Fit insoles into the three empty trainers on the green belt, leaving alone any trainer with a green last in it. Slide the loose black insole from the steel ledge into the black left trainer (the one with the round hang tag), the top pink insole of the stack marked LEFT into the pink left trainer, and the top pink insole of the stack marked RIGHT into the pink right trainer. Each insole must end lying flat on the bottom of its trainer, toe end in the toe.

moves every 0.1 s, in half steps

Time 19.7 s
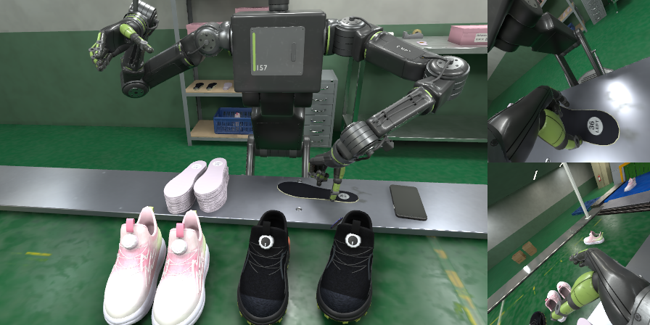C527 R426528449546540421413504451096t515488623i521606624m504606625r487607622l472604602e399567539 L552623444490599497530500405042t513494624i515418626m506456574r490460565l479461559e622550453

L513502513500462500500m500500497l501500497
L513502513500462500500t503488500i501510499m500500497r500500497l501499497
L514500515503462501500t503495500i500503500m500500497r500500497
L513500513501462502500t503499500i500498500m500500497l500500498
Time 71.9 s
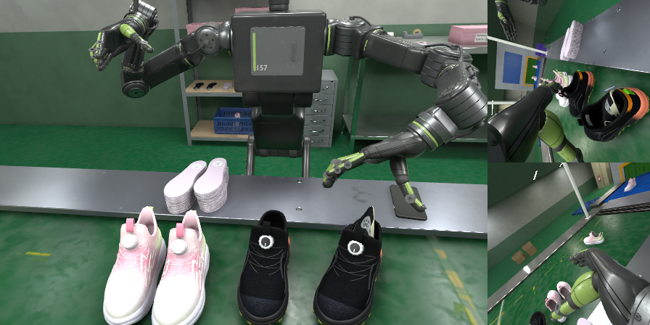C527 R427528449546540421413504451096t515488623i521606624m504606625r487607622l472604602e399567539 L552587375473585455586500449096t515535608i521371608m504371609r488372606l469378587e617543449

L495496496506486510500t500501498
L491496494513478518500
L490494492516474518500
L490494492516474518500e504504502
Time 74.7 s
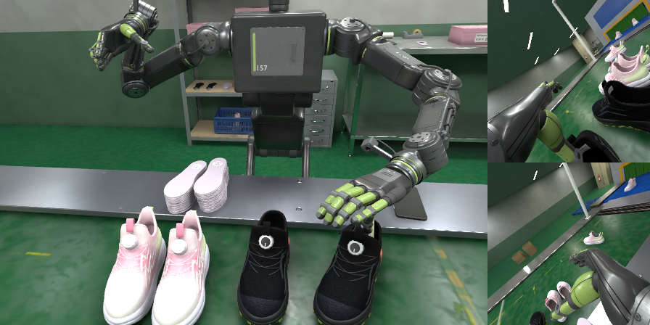C527 R427528449546540421413504451096t515488623i521606624m504606625r487607622l472604602e399567539 L538595364453582468568557546096t515536606i521370607m504370608r487369604l470378587e617558453

L498530494
L501518497
L501504502
hold
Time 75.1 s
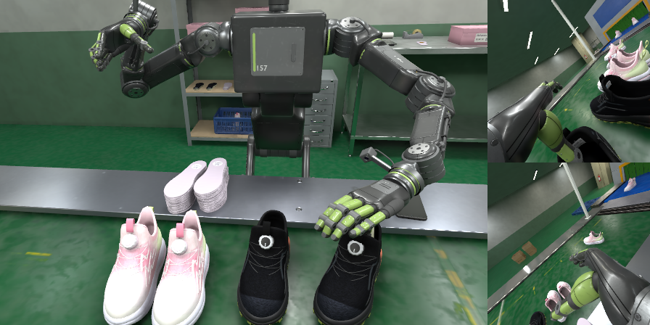C527 R426528449546540421413504451096t515488623i521606624m504606625r487607622l472604602e399567539 L537599363453582468568557546096t515536606i521370607m504370608r487369604l470378587e614561452

hold
hold
L503504501t500502499
L503508501
L501512502t500502499
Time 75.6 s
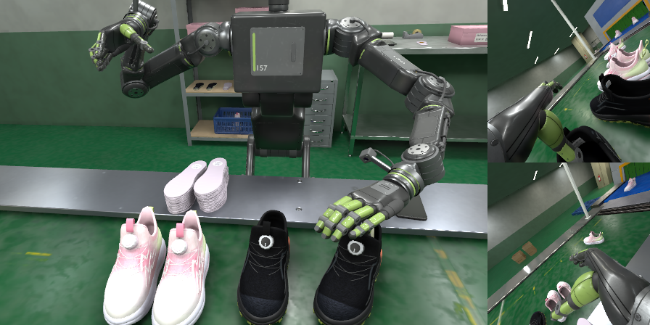C527 R426528449546540421413504451096t515488623i521606624m504606625r487607622l472604602e399567539 L537600363453582468568557546096t515536607i521370607m504370608r487369604l470378587e614562452

L501514502t499502499
L503516501t500502498
L504516502t501503498
L504518502
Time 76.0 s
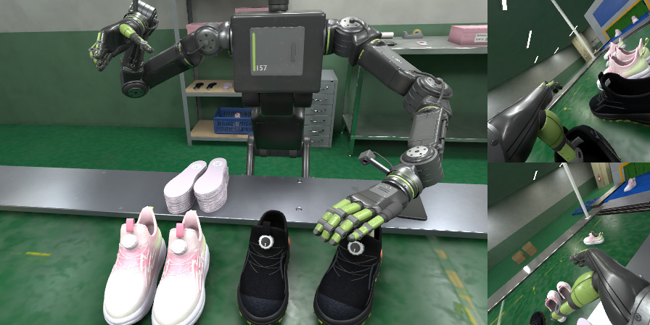C527 R426528449546540421413504451096t515488623i521606624m504606625r487607622l472604602e399567539 L537601363453582468568557547096t515536607i521370607m504370608r487369604l470378587e613562452

L504522502t500503498
L504526502t501503497
L505530504t502504497
L505532504t503504496
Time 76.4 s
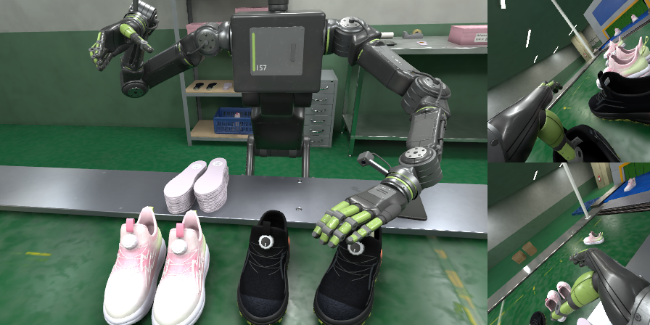C527 R426528449546540421413504451096t515488623i521606624m504606625r487607622l472604602e399567539 L536602362454583468569556547096t515535607i521370607m504370608r487369604l470378587e612563452

L507534503t501505496l499497497
L507538503t499505497
L508540505t499505496
L504500500500500500500t500506496
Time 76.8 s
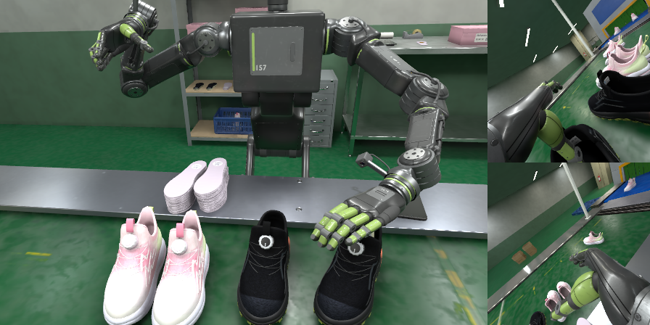C527 R426528449546540421413504451096t515488623i521606624m504606625r487607622l472604602e398567539 L536603362456584469569554548096t514533608i521370607m504370608r487369604l469375584e610563451

Lt499507495l500499499
Lt501508494
Lt498504496
L502504506t500504496
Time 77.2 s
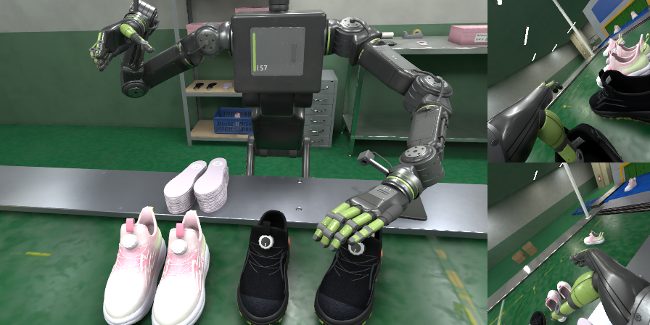C527 R427528449546540421413504451096t515488623i521606624m504606625r487607622l472604602e399567539 L537602361456584469570554548096t514537606i521370607m504370608r487369604l469375583e611561451

R501498502 Lt502504495
Lt499504496
L502504503t499504496
R504498502 L502506506499500506500t500504496
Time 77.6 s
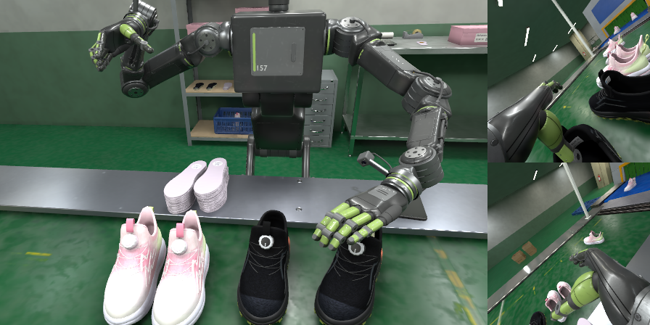C527 R426528448546540421413504451096t515488623i521606624m504606625r487607622l472604602e399567539 L536602361455584469569554547096t513537605i521370607m504370608r487369604l469375583e611562451

L500506507497500507500
L499508510
L499510510496502505500t503504496
L499512510497502507500
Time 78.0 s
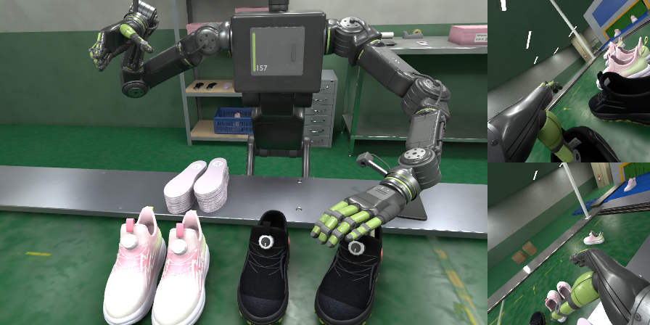C527 R426528449546540421413504451096t515488623i521606624m504606625r487607622l472604602e399567539 L536602362453582468568557546096t511537605i521370607m504370608r487369604l469375583e611563452

L500512512497500507500t504504496
L500514512t505505496
R504496502 L497518511t506505496
L497520511t507505496
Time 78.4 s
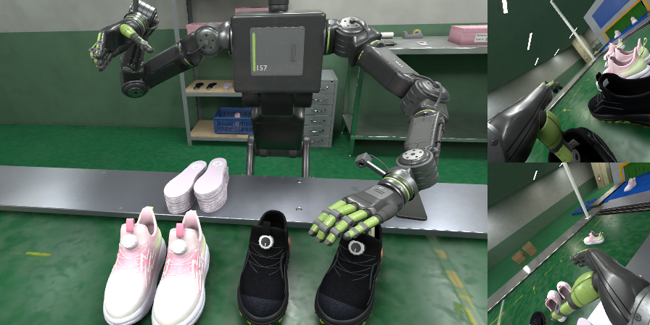C527 R426528449546540421413504451096t515488623i521606624m504606625r487607622l472604602e399567539 L535602363453582467568558545096t510536605i521370607m504370608r487369604l469375583e612565453

L499520513t508505496
R503498501 L499522513
L499522513t510506495
L500524512
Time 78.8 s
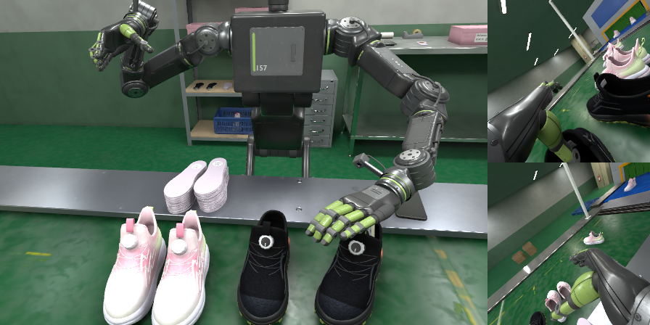C527 R426528449546540421413504451096t515488623i521606624m504606625r487607622l472604602e399567539 L534603364453582467568558545096t510535606i521370607m504370608r487369604l469375583e612565453

L502526511t511507494
L502528511t512508494
L506524506t507509493
L507522507t504509492
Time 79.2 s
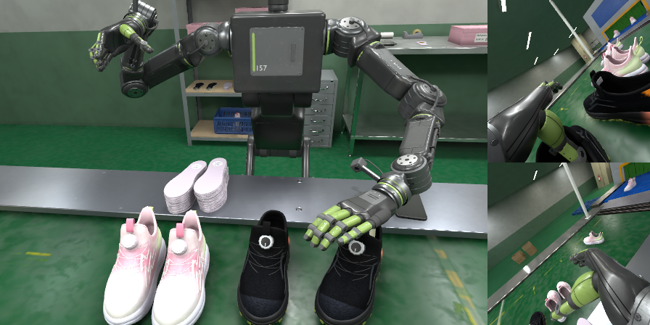C527 R426528449546540421413504451096t515488623i521606624m504606625r487607622l472604602e399567539 L534606365452582468568558546096t524538604i521370607m504370608r487369604l469375583e611567453

L505514504t502507493
L504506502t499506494
Lt498506495
Lt496506495
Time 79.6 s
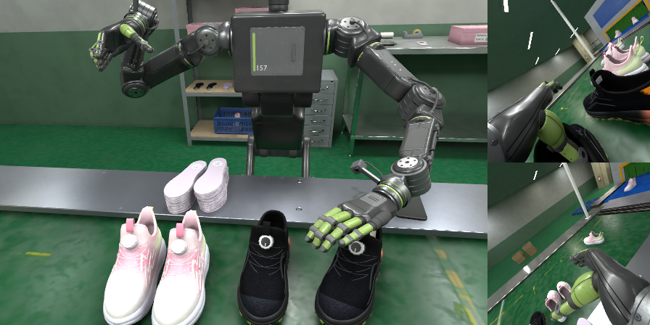C527 R426528449546540421413504451096t515488623i521606624m504606625r487607622l472604602e399567539 L534607365452581467567558546096t524538604i521370607m504370608r487369604l469375583e611568454

Lt495505495
L504502502t494505495
L510492501498498504500t493505495
L518482498496496505500t493505495
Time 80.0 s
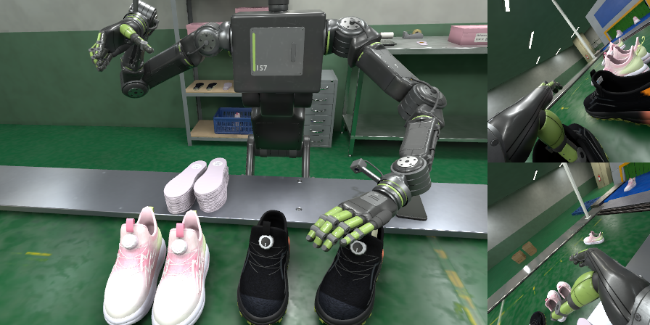C527 R426528449546540421413504451096t515488623i521606624m504606625r487607622l472604602e399567539 L535606365451581467566559547096t520538605i521370607m504370608r487369604l469375583e612568454

L519472497494494506500t494505495
L518472498494494506500t494505495
L519480497496494505500t494505495
L524488497497492502500e514498508
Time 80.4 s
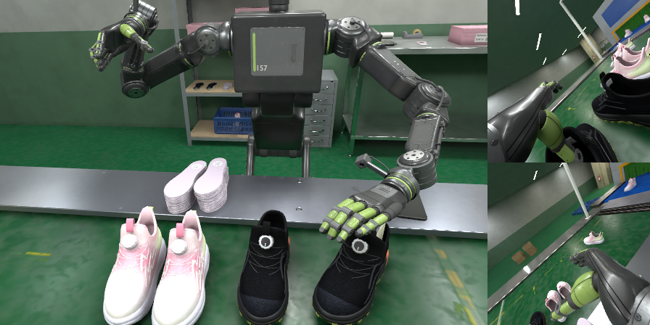C527 R426528449546540421413504451096t515488623i521606624m504606625r487607622l472604602e399567539 L539602364451578462561563549096t515537605i521370607m504370608r487369604l469375583e615568456

L526492496497492502500e514498508
L523494495496492505500e511502510
L515496498e506504506
Le502504503
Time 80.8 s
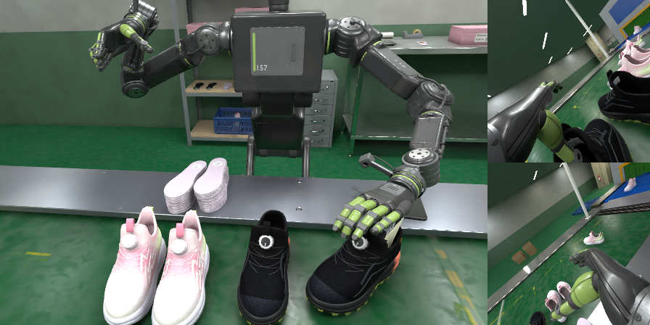C527 R426528449546540421413504451096t515488623i521606624m504606625r487607622l472604602e399567539 L542600363451576458557565551096t514537605i521370607m504370608r487369604l469375583e618567458

L504500502
hold
L504502502
L503506501
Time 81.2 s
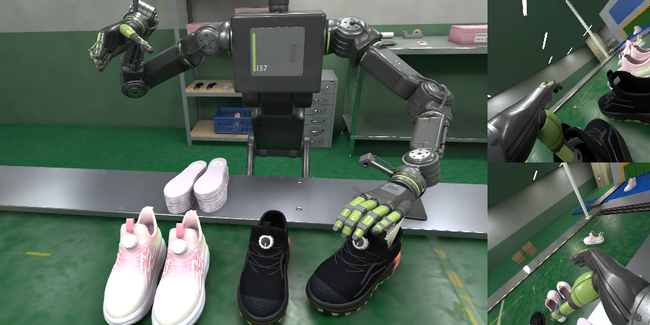C527 R426528449546540421413504451096t515488623i521606624m504606625r487607622l472604602e399567539 L542600363451576458557565551096t514537605i521370607m504370608r487369604l469375583e618568458

L501510502t498505495
L501514502
L502514499
L503516498t498505495
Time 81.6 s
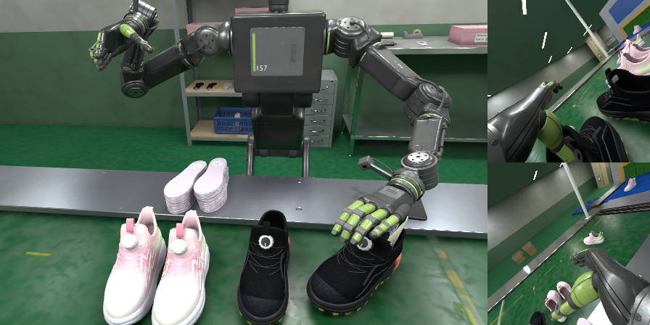C527 R426528449546540421413504451096t515488623i521606624m504606625r487607622l472604602e399567539 L542602363451577458557564551096t515537605i521370607m504370608r487369604l469375583e617569458

L503516498
L504516500t498505495
L504516500
L503516498t497505495
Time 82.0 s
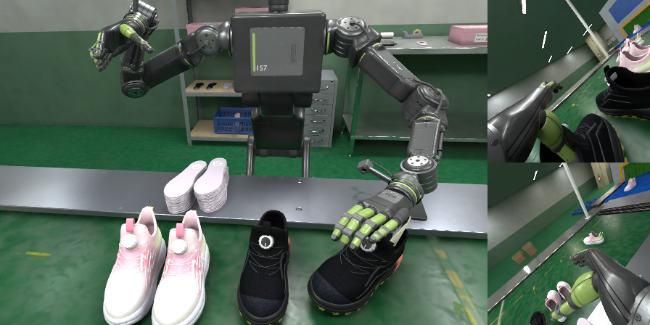C527 R426528449546540421413504451096t515488623i521606624m504606625r487607622l472604602e399567539 L542604362451577459557564551096t517538605i521370607m504370608r487369604l469375583e616570458

L503518498
L505520497t495505495
L506520498
L508522497
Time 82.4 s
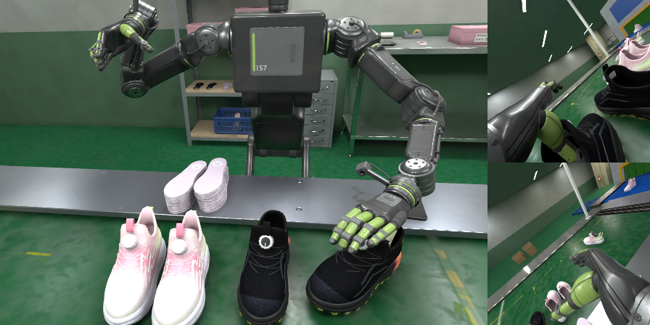C527 R426528449546540421413504451096t515488623i521606624m504606625r487607622l472604602e398567539 L541606362451577459557564552096t520538604i521370607m504370608r487369604l469375583e615571458

L508524495t493504496
L508524495t493504496
L508526495t490504496e478530509
L508532495e474534512
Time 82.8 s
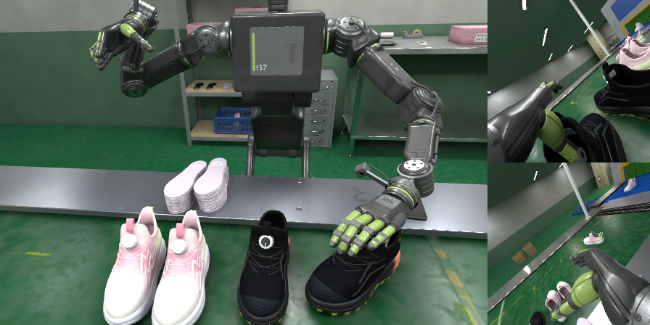C527 R426528450546540421413504451096t515488623i521606624m504606625r487607622l472604602e398566539 L541607362452577459556563553096t523538604i521370607m504370608r487369604l469375583e613572458

L508534495t489504495e476534510
L508536495
hold
L503504493501500502500
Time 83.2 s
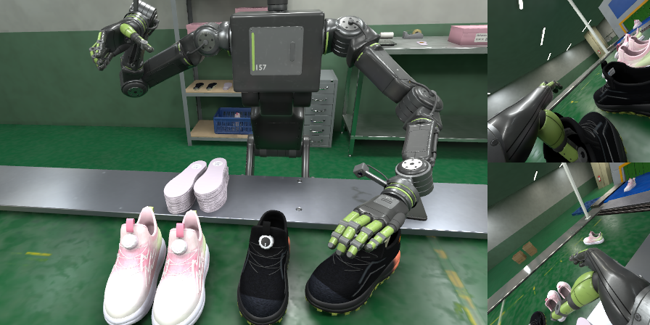C527 R426528450546540421413504451096t515488623i521606624m504606625r487607622l472604602e398566539 L541607362454579459558562553096t524538604i521370607m504370608r487369604l469375583e613572457

L504504495503500505500
Lt493505495
Lt495505495
L498502504
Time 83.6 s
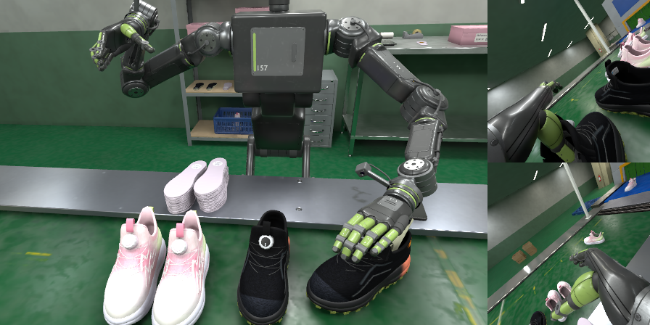C527 R427528449546540421413504451096t515488623i521606624m504606625r487607622l472604602e399567539 L542608361454579461556561556096t515537605i521370607m504370608r487369604l469375583e614570457

R499500503
L498500501
L500492500
L501482502
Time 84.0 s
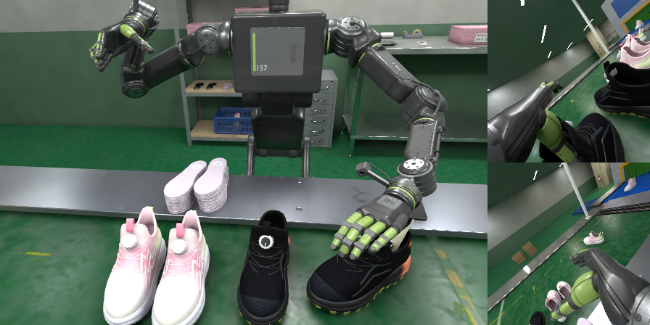C527 R427528448546540421413504451096t515488623i521606624m504606625r487607622l472604602e399567539 L541607361453579461557561555096t514537605i521370607m504370608r487369604l469375583e614570457

L502474503
L503472505t498505496
L503474505t500504496
L502472506t502502500
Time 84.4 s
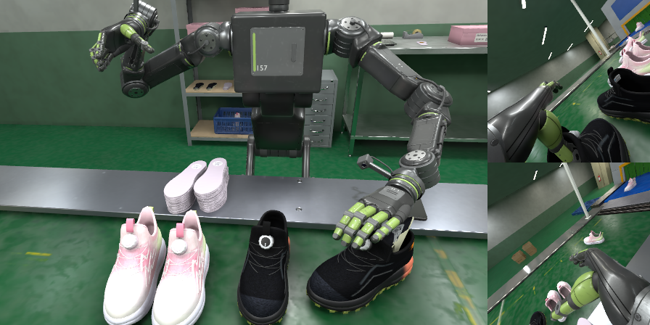C527 R427528448546540421413504451096t515488623i521606624m504606625r487607622l472604602e399567539 L542602362452578460557562554096t512537605i521370607m504370608r487369604l469375583e617568457

L503458505t503500501
L503444505
L505438504t499499501
L504440507t501499501e524444492
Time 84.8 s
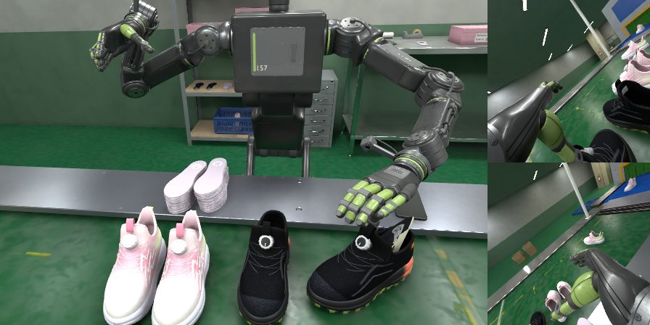C527 R427528448546540421413504451096t515488623i521606624m504606625r487607622l472604602e399567539 L542592362452578460557562554096t514537606i521370607m504370608r487369604l469375583e621560456

L504440507
L505446504t501500500
L504468502
hold
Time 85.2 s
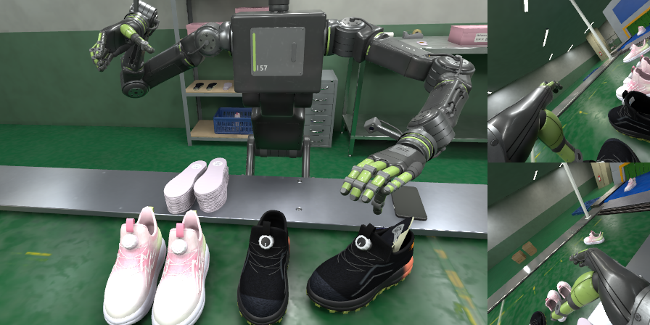C527 R427528448546540421413504451096t515488623i521606624m504606625r487607622l472604602e399567539 L543582363453578460557562554096t515537607i521370607m504370608r487369604l469375583e625550455

R501498502
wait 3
L499496503
hold
hold
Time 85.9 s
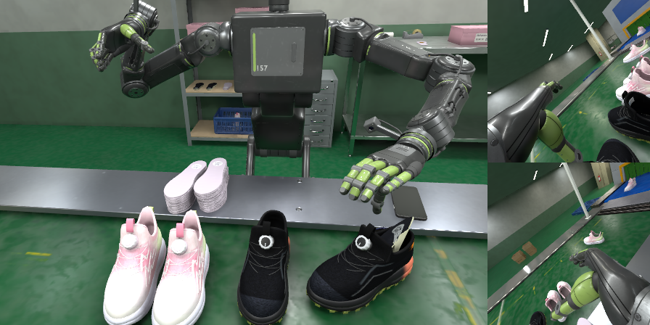C527 R427528448546540421413504451096t515488623i521606624m504606625r487607622l472604602e399567539 L543582363452578460557562554096t515537606i521370607m504370608r487369604l469375583e625550455

L505500504500502500500
L520506513503510493500
L538512523506516487500
L549516528508520483500
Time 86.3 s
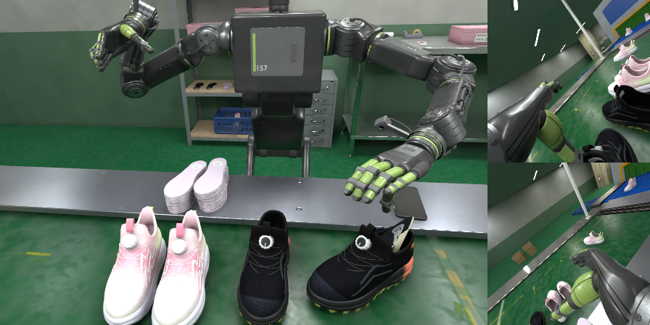C527 R427528448546540421413504451096t515488623i521606624m504606625r487607622l472604602e399567539 L548584367455583466565556551096t515537606i521370607m504370608r487369604l469375583e627550457

L550516530507522481500
L549518528507522481500
L546518528508520483500
L541520524505512490500
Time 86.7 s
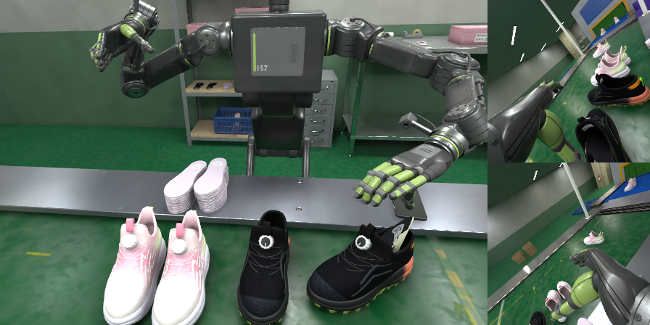C527 R427528448546540421413504451096t515488623i521606624m504606625r487607622l472604602e399567539 L559589373462590477579545543096t515537606i521370607m504370608r487369604l469375583e630549459

L537522517e515504516
L536526515e514506515
L533526515
L520526509
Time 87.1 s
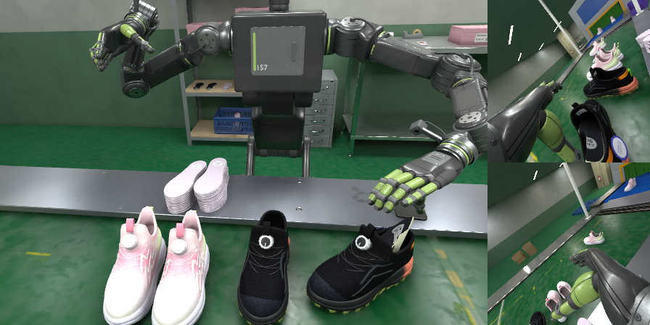C527 R427528448546540421413504451096t515488623i521606624m504606625r487607622l472604602e399567539 L566595376462590478579544543096t515537606i521370607m504370608r487369604l469375583e633551462

L505528504
R499498503 L498528501
L499526503
L501514502
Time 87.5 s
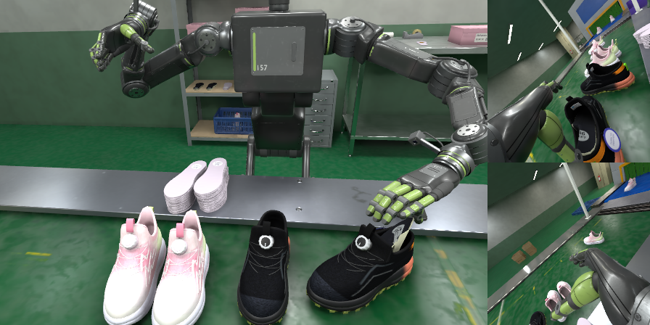C527 R427528448546540421413504451096t515488623i521606624m504606625r487607622l472604602e399567539 L566601376462590478579544543096t514537606i521370607m504370608r487369604l469375583e632554463

Lt499500500
hold
hold
hold
L501494502495500508500
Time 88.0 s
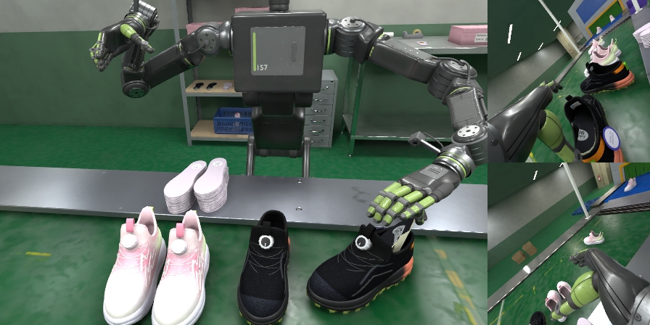C527 R427528448546540421413504451096t515488623i521606624m504606625r487607622l472604602e399567539 L566601376462590478579545542096t513537606i521370607m504370608r487369604l469375583e632554463

L502490503492500514500
L502490503490500518500t501499500
L502488503490500518500
L502488503490500518500e498536515
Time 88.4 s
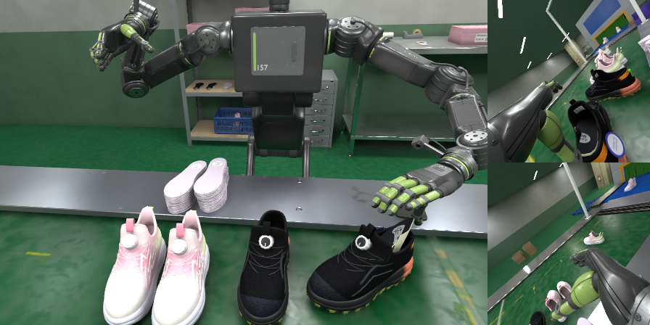C527 R427528449546540421413504451096t515488623i521606624m504606625r487607622l472604602e399567539 L566598376451582472573557539096t514536606i521370607m504370608r487369604l469375583e633559466

L499490503490500518500t502499500e492544517
L496494500494500513500e489536509
L492496498497500507500t502499500
L491498496498500504500
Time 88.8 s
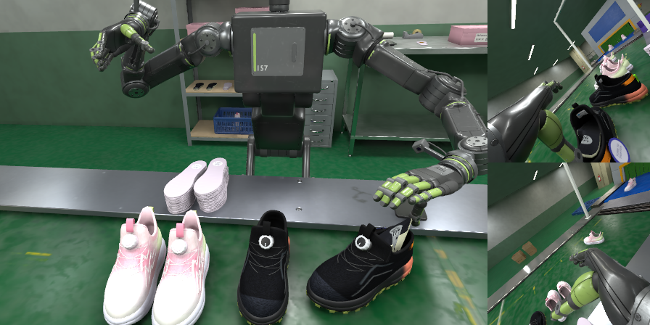C527 R427528449546540421413504451096t515488623i521606624m504606625r487607622l472604602e399567539 L565597376444577469568564536096t515537605i521370607m504370608r487369604l469375583e631566468

L491498496496500505500e487516499
L488500496e486516497
L486500497e489510493
L485498495
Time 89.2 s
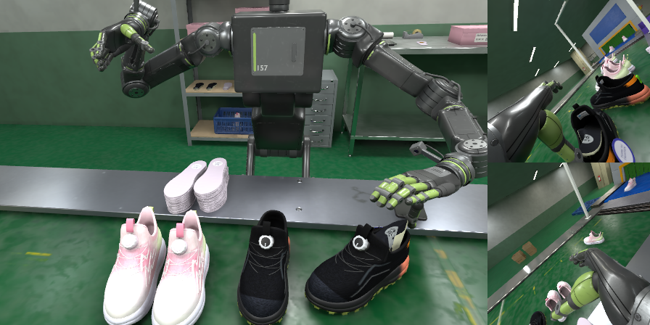C527 R427528449546540421413504451096t515488623i521606624m504606625r487607622l472604602e399567539 L563597374443576468567566535096t516537605i521370607m504370608r487369604l469375583e629568467

L487498494
L493500497
Lt500500501
hold
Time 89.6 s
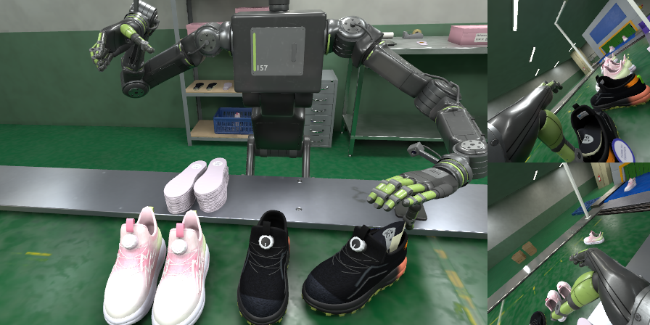C527 R427528449546540421413504451096t515488623i521606624m504606625r487607622l472604602e399567539 L562597374443576468567566535096t516537606i521370607m504370608r487369604l469375583e628568466

Lt500499501
Lt500497503i500501501m500501501r500504503l501503503
L500500504502502499500t499495504i500503502m500502501
L502504506502502496500t499490507i500506504m500504502r500506505l502505505
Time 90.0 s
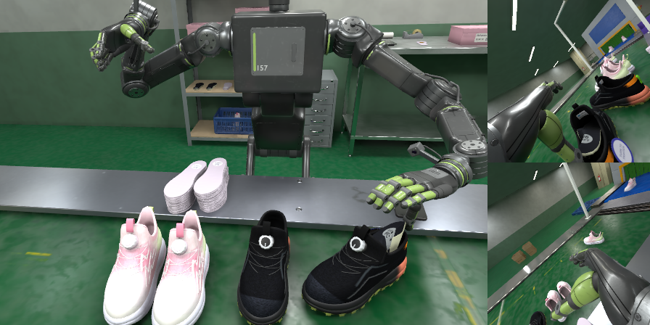C527 R427528449546540421413504451096t515488623i521606624m504606625r487607622l472604602e399567539 L562597374443576469568565535096t515535608i521372609m504371609r487372607l470378586e628568466

L503504505503502493500t500484510i499510505m500506502l501503504
L503502505503502493500t501483510i499509505m500505503r500504503
L503500505502502496500t501491505i500504502m500502501
L502500506502502496500t500499501i500499501m500500501r500503502l501502502
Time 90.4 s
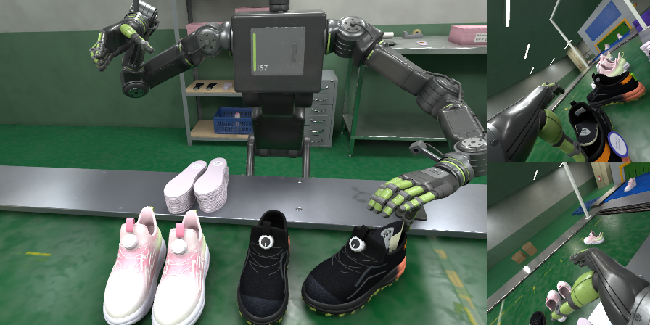C527 R427528449546540421413504451096t515488623i521606624m504606625r487607622l472604602e399567539 L563598375446579471571561536096t515521616i521381614m504376612r487377611l471380590e629566466

L502500506503502493500t500506497i500496499m500499500r500502502l501502502
L503500505503504493500r500502502l501502502
L505500504502504496500t500502499i500501500m500501501r500502502l500502502
L503500505502502496500t500504498i500503503m500502503r500504503l500504504
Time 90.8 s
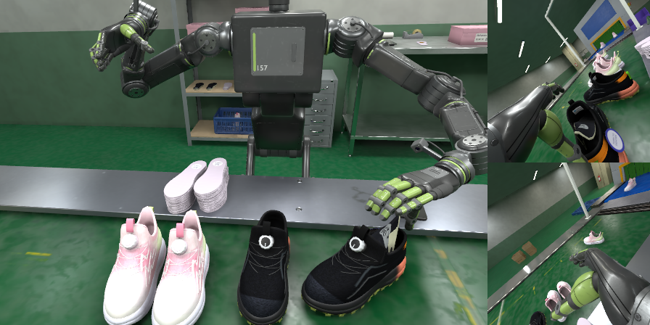C527 R427528449546540421413504451096t515488623i521606624m504606625r487607622l472604602e399567539 L564599376449582474574557535096t515526614i521378613m504375612r488379613l472382592e629565465

L503502505503502493500t500497504i500510508m500510509r500511507l500510508
L505500504503502493500t500494504m500510508r500512508l500511509
L506500506503502493500t500492505i500513508m500512508r500508505l500508506
L504500507503502493500t500494503i500511505m500513506r500506503l500504503
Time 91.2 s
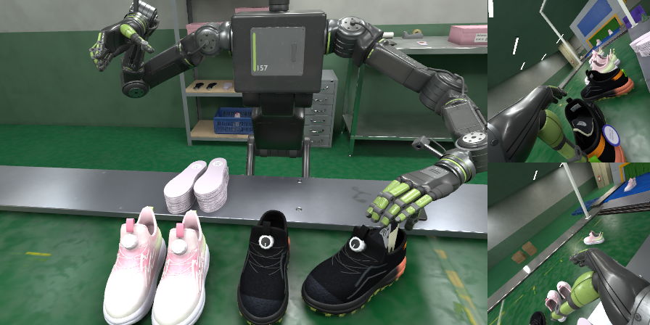C527 R427528448546540421413504451096t515488623i521606624m504606625r487607622l472604602e399567539 L565600377453585477578552535096t515520619i521390622m504388622r488391621l471394601e629563465

L503502505504504491500t500493504m500511505r500506501l501504503
L502502503505504490500t500493504i500505502m500509502r500506501l501504503
L500504504505502490500t500490504r500505500
L500506504504502488500t500487503i501508501m500505500r500505500l500506503
